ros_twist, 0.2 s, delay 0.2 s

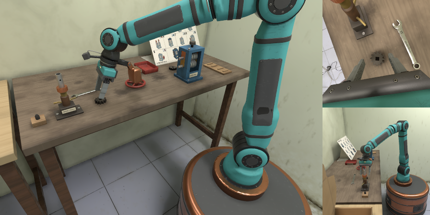R 287 644 851, -11 36 -93, 96 29 0, 68. Base. Camera -460 533 1257, 81 -18 -55, -18 -98 4

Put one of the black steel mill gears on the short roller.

twist: {linear: {x: 0.003, y: -0.001, z: -0.057}, angular: {x: 0.00, y: 0.00, z: 0.00}}
gripper: {position: 0.068}
cmd_vel: {linear: {x: 0.000, y: 0.000}, angular: {z: 0.00}}
